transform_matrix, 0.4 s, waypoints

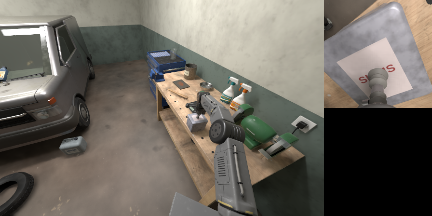R 701 167 102, 0 0 -100, 94 34 0, 40. Base. Camera 17 184 758, 69 28 -66, 38 -93 0
matrix: -0.343 0.939 0.002 0.701 0.939 0.343 -0.004 0.167 -0.004 0.001 -1.000 0.102; gripper: 0.040
base: 0.000 0.000 0.000

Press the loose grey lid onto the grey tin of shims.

matrix: -0.343 0.939 0.009 0.700 0.939 0.343 -0.001 0.167 -0.004 0.008 -1.000 0.118
